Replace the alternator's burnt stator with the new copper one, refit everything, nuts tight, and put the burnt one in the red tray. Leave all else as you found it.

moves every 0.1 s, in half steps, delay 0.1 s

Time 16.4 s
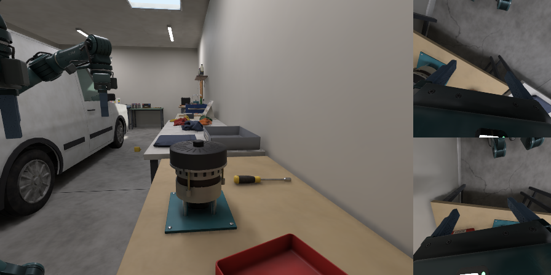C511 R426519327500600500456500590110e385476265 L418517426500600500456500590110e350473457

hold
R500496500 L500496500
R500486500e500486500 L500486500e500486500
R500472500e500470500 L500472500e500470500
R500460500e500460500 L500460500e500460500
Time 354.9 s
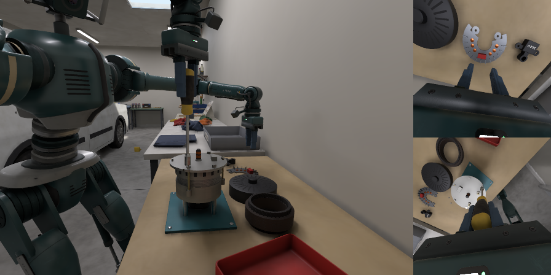C511 R493501374499600500464500407029e441440318 L551553461500600500478500598038e487488500

R500500500501386498500
R500500500501388498500e512522491
R499500502501390498500
R500500500501388498500
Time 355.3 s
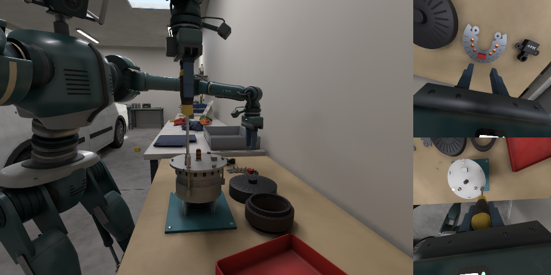C511 R493501374499600500546500411029e444446316 L551553461500600500478500598038e487487500

R500502500498386499500
R500500500500386497500e510520497
R499500502501386498500
R500500500500388500500
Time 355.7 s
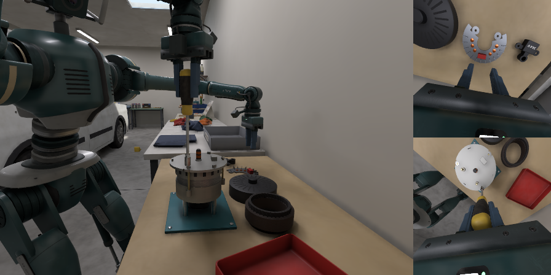C511 R493501374500600499599500485029e446451314 L551553461500600500478500598038e487488500

R500500500500388500500e508518499
R502500501501386498500
R502500501501388498500
R500500500501390498500e507516498
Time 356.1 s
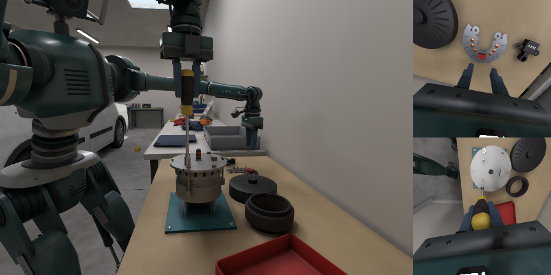C511 R493501374500600499583500556029e448456314 L551553461500600500478500598038e487488501

R500500500501390498500
R500498500500386497500
R500500500498386499500
R502500501500386500500e506514499
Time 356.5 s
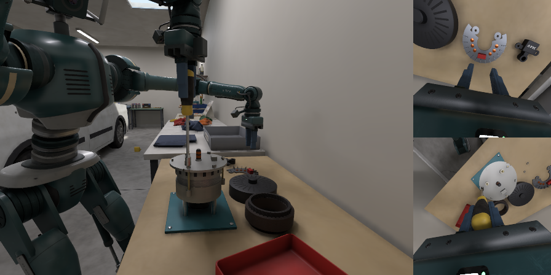C511 R493501374501600500515500599029e449460313 L551553461500600500478500598038e487488500

R502502501500394500500
R500506500501434498500
R499510502
R500508500500498500500
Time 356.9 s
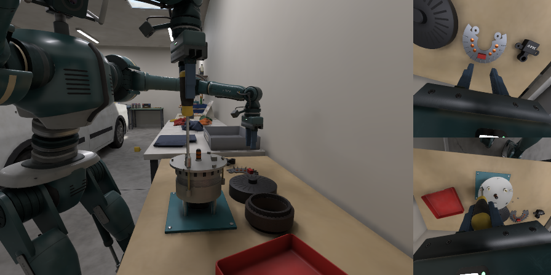C511 R493502374501600500456500590029e450462313 L551553461500600500478500598038e487487500

hold
hold
R500510500500546500500
R500510500499594502500
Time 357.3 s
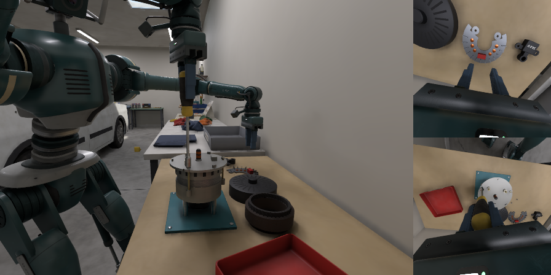C511 R493502374501600500467500594029e450461313 L551553461500600500478500598038e487488500

R501510498499612502500e494484501
R501510498499614502500e493480502
R501510498499616502500
R500510497499614502500
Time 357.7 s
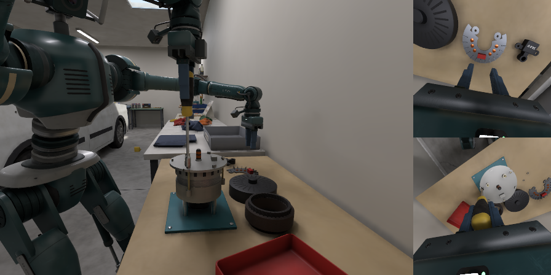C511 R493502374501600500548500588029e449457313 L551553461500600500478500598038e487488500

R500510497499614502500
R500510497499616504500
R500510497499616504500e494480505
R500510497498614503500e491476506
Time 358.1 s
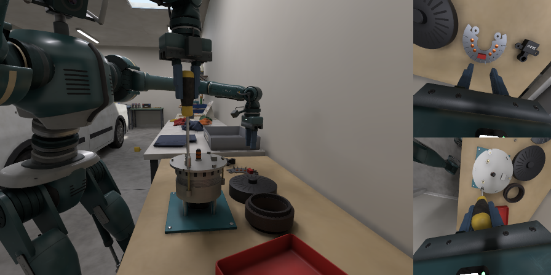C511 R493502374500600500594500534029e447454314 L551553461500600500478500598038e487488500

R498510499498616503500e492480504
R498510499499616504500e494480505
R497510498499616504500e492478507
R498510499499614504500e492480507
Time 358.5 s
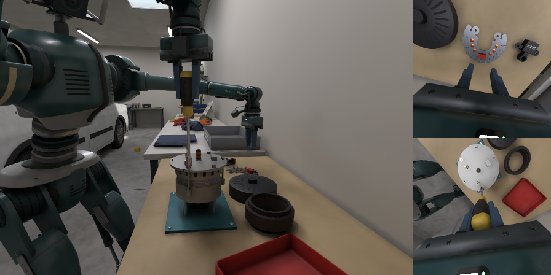C511 R493502374501600500583499444029e445449315 L551553461500600500478500598038e487488500

R497510500499614504500e492482507
R497510500501616506500e491478508
R497510500501616506500
R497510500502614504500
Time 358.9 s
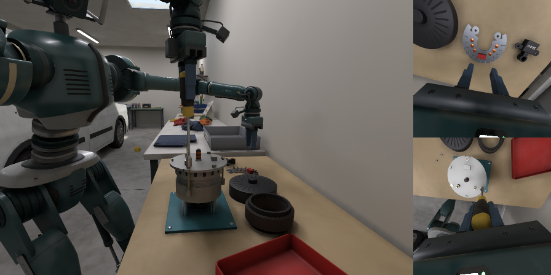C511 R493502374500600500514500401029e443444316 L551553461500600500478500598038e487488500

R499510502502616504500
R499510502502616504500
R499510502500614503500
R499510502500614503500e487472518
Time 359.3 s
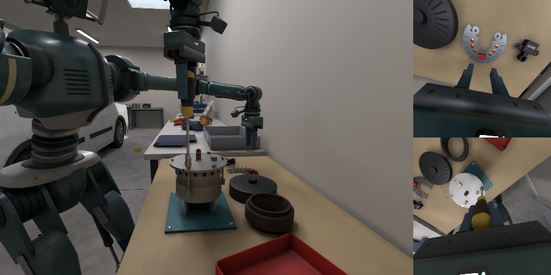C511 R493502374500600500444500417029e441439319 L551553461500600500478500598038e487488500

R500510500500616503500e486468519
R501510498500614503500e487470520
R501510498500614503500e488472523
R501508498499608502500e486472525
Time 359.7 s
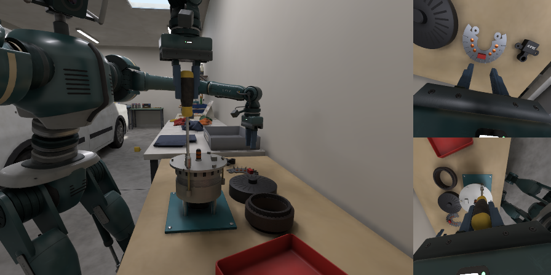C511 R493503374500600501401501486029e437432323 L551553461500600500478500598038e487488500

R500492500499568502500e488478519
R500484500497516500500
R500486500498456499500
R500494500500410497500
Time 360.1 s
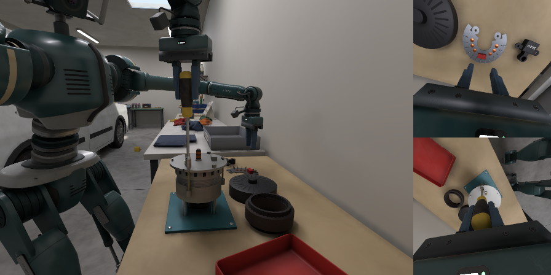C511 R493502374500600500402500520029e437430324 L551553461500600500478500598038e487488500

R500500497501392498500
R500500500500388500500
R502500501501388498500
R500500500501388498500e511524486
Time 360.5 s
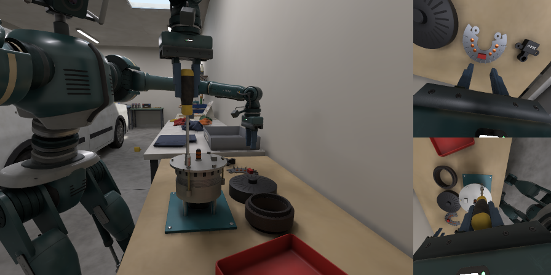C511 R493501374500600501423500436029e440438319 L551553461500600500478500598038e487488500

R498500499500388497500
R500500500500388497500
R499500502501388498500
R500500500501388498500
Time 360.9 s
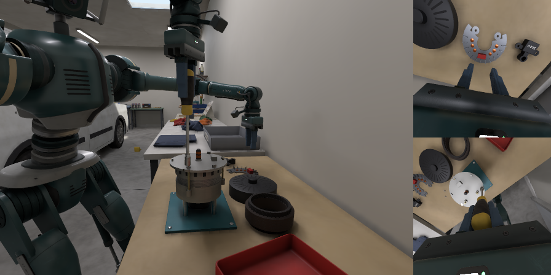C511 R493501374499600501496501400029e443443316 L551553461500600500478500598038e487488501

R500500500501388498500e512522494
R500500500500386497500
R502500501500388497500
R500502500500388500500
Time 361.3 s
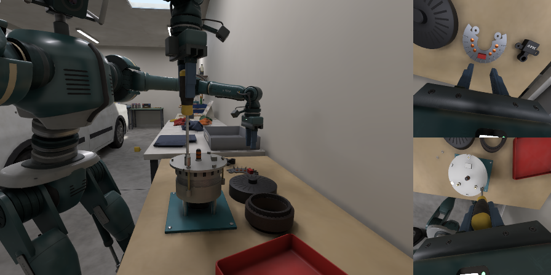C511 R493501374500600500564500423029e445449315 L551553461500600500478500598038e487488501

R500500500500388500500e510518497
R500500500501390498500
R500500500501388498500
R500500500501388498500
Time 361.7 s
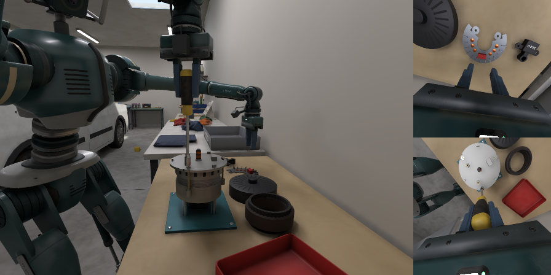C511 R493501374500600499600500495029e447453314 L551553461500600500478500598038e487487500

R500500500500386497500e506514499
R500500500500386497500
R500500500500386500500
R502500501500386500500
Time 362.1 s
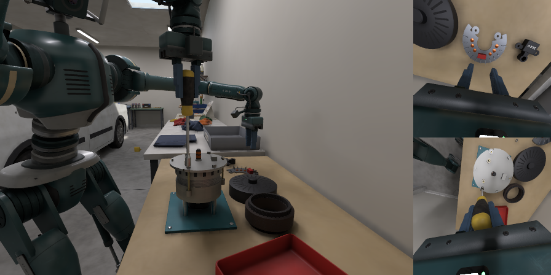C511 R493501374501600499570500571029e449457313 L551553461500600500478500598038e487488500

R502500501501388498500e506514499
R499500502501388498500
R500500500500386497500
R500502500498394499500
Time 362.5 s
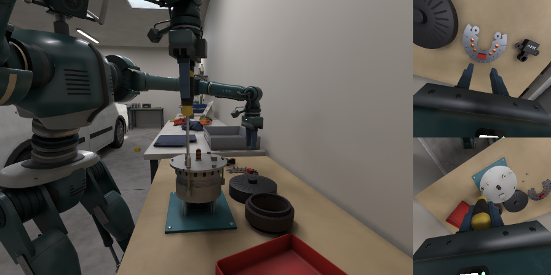C511 R493502374501600500484500599029e450461313 L551553461500600500478500598038e487488500

R502506501500434500500
R500510500500476500500
R500510500
hold
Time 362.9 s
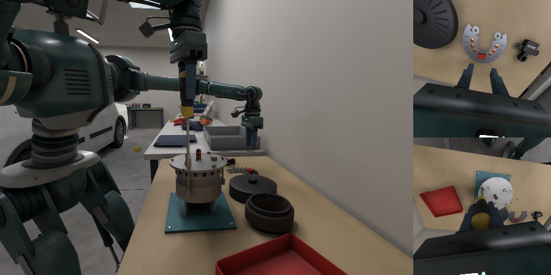C511 R493502374501600500455501589029e451463313 L551553461500600500478500598038e487488500

hold
R500510500502548501500e496490499
R500510500500594503500
R500510500499612502500
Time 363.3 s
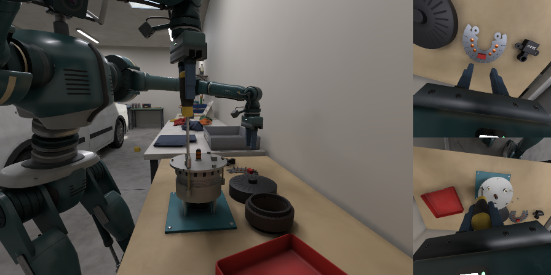C511 R493502374501600500476500597029e450461313 L551553461500600500478500598038e487488500

R500510500499612502500
R501510498499614502500
R501510498499616502500
R501510498499616502500e493482500
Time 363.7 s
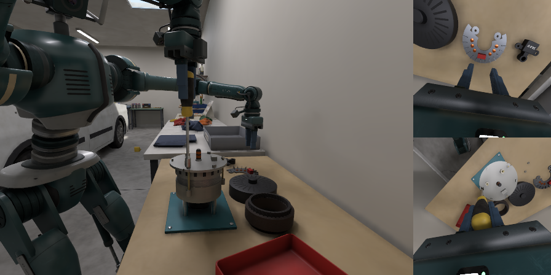C511 R493502374500600499555500584029e449458313 L551553461500600500478500598038e487488500

R500510497499616502500e492480501
R500510497499614502500e492482501
R500510497499616502500e493482502
R498510499498614503500e493482502
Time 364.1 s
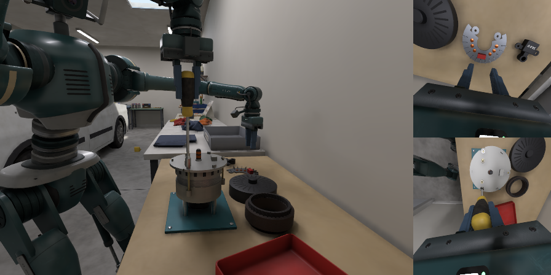C511 R493502374500600500599500516029e447454314 L551553461500600500478500598038e487488500

R498510499498614503500e494482505
R498510499498616503500e494482505
R500512497498616503500e494482505
R500512497499616504500e492478507
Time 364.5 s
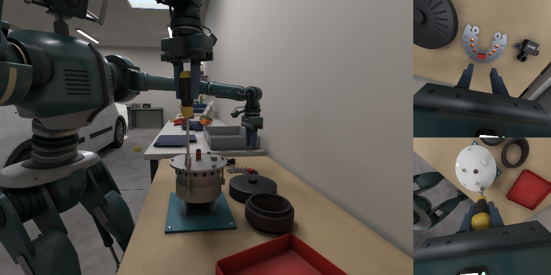C511 R493502374500600500571500430029e446449314 L551553461500600500478500598038e487488500

R497512498499616504500
R498512499499614504500
R498512499499614504500
R498512499499614504500
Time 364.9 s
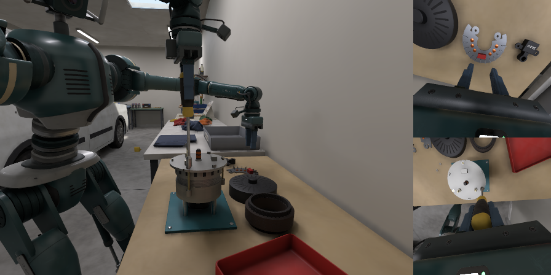C511 R493502374501600501506501400029e443444316 L551553461500600500478500598038e487488500

R497512500501614506500e490474513
R497512500501614506500e489472514
R497512500501616506500e488474516
R499512502502614504500
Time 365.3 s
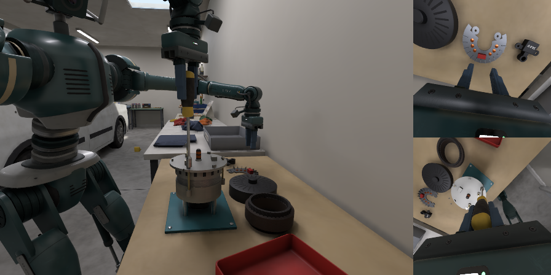C511 R493502374501600500430501428029e440438319 L551553461500600500478500598038e487488500

R499512502502614504500
R500512500502616504500
R500512500500608503500
R500512500502570501500
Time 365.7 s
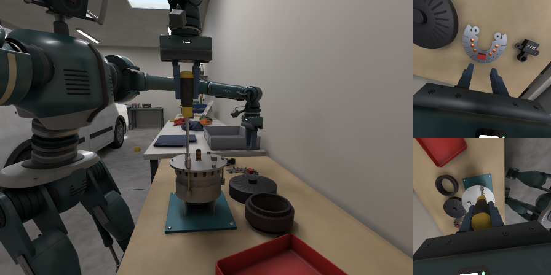C511 R493502373500600500400500502029e438433323 L551553461500600500478500598038e487488500

hold
hold
hold
R502496501
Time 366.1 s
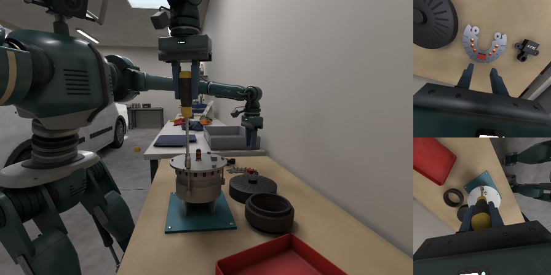C511 R493502373501600501403501522029e437432323 L551553461500600500478500598038e487488500

R502482501500498500500
R501472498500478500500
R498472499501452498500
R500472500500424497500
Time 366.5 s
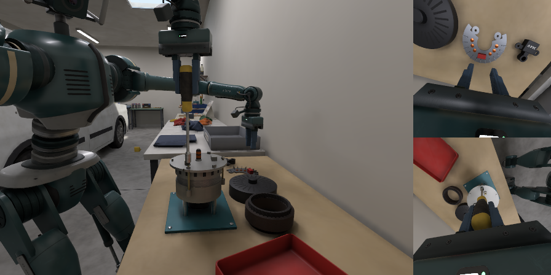C511 R493497374501600501400501498029e437432322 L551553461500600500478500598038e487488501

R502468501500404497500e506512489
R503466502500394497500e509512492
R506470505500392497500e514516495
R516480509500390497500
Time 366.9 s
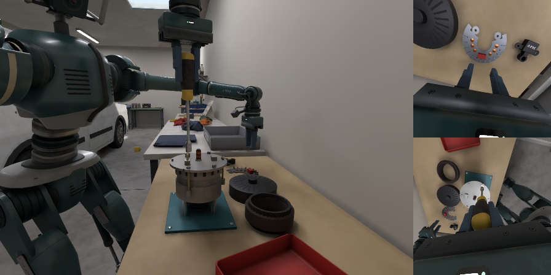C511 R494490374501600501431501428029e439435320 L551553461500600500478500598038e487487501

R522490517498388499500
R529498522498392496500
R530500523500390497500
R530500523500390497500e532524524
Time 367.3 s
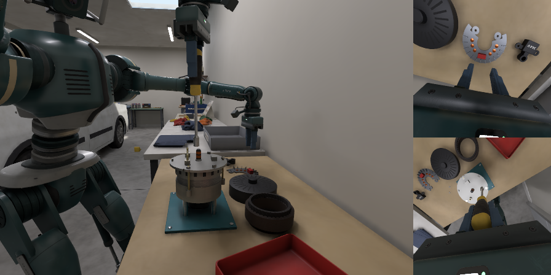C511 R499490378500600500496500400029e446442324 L551553461500600500478500598038e487488500

R530500523500392497500e528520526
R530500523500390497500e528522529
R530500523500388497500e527524528
R530500523500388497500e526522532
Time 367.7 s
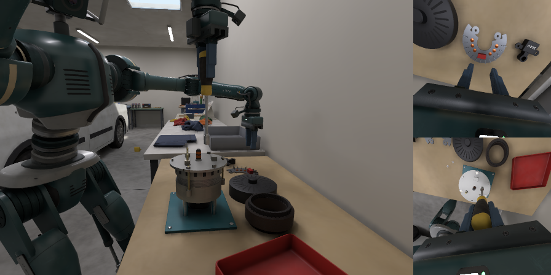C511 R506490383500600500570500429029e452447330 L551553461500600500478500598038e487488500

R530498523500392497500e525520534
R530500523500392497500e522518537
R532500524500390497500
R530500523497390498500
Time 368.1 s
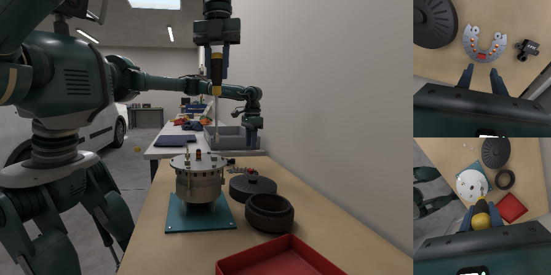C511 R513490389501600500599499511029e457451338 L551553461500600500478500598038e487488500

R530500523498390499500
R529502522500390497500
R526504519500392497500
R521510516498390499500
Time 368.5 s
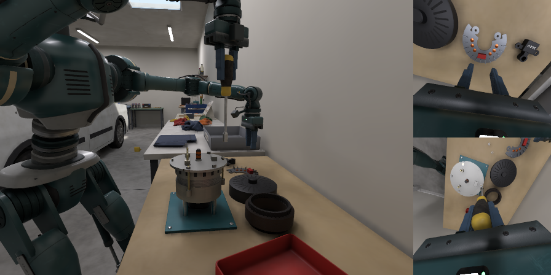C511 R518490393501600500568499574029e461454347 L551553461500600500478500598038e487488501

R516518512498390499500
R510526507500394497500
R503528502500400497500
R500524500498422499500
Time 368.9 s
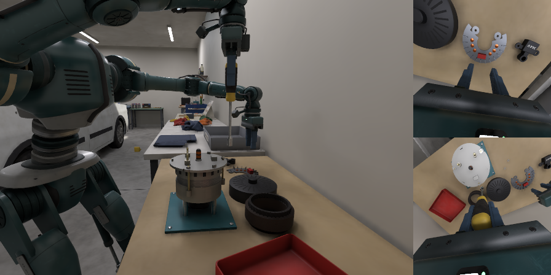C511 R520496395501600500489500599029e463459349 L551553461500600500478500598038e487488501

R500518500498448499500
R500510500500472500500
hold
R500498500500498500500
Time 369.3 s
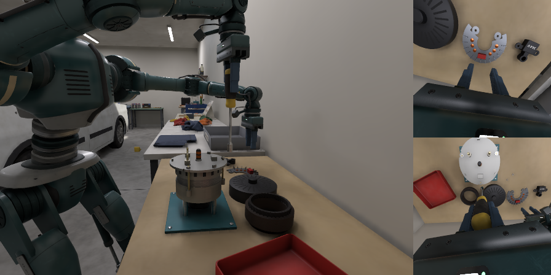C511 R521498395501600500471500596029e463460348 L551553461500600500478500598038e487488501

hold
hold
R480506493
R464512488e492496451
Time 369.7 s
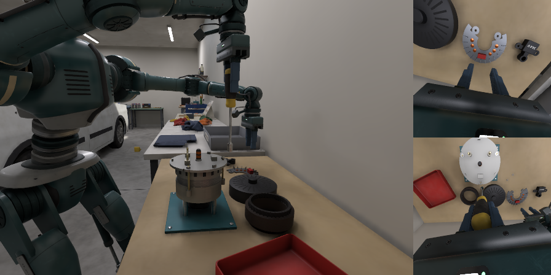C511 R518499394502600500471501596029e463460346 L551553461500600500478500598038e487488501

R471514488
R488514496
R499516502
R502514501499500502500
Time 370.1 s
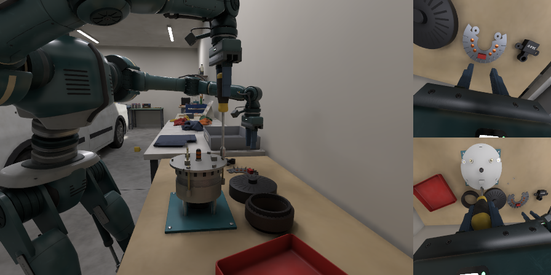C511 R515502393501600500471500596029e462461340 L551553461500600500478500598038e487488500

hold
hold
R501508498
hold
R501508498499508502500
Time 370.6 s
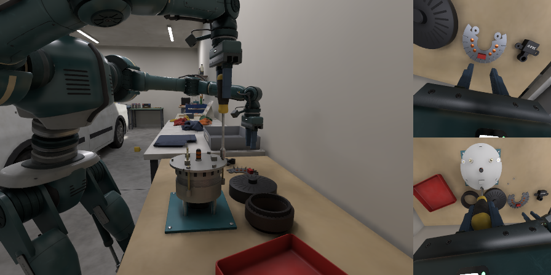C511 R515502393501600500471500596029e462461341 L551553461500600500478500598038e487488500

R501508498499546502500
R500508497499588502500
R498510499500610503500
R498510499500614503500
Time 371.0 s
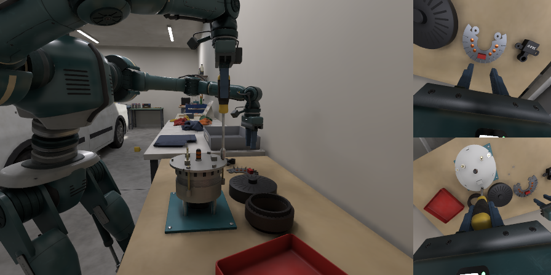C511 R516502393501600500524500597029e462460340 L551553461500600500478500598038e487488500

R500510500499614504500
R500510500499614504500
R498510499499614504500
R498510499500614503500
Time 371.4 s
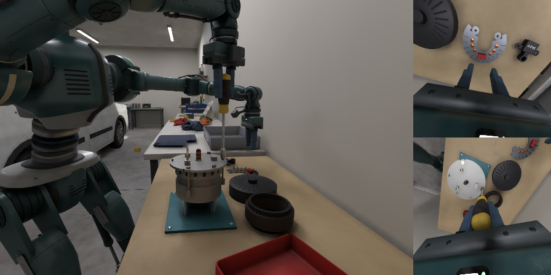C511 R516502393501600499589500546029e461458341 L551553461500600500478500598038e487488500

R498510499500614503500
R498510499499614504500e496488505
R500510500499614504500
R499510502500612503500
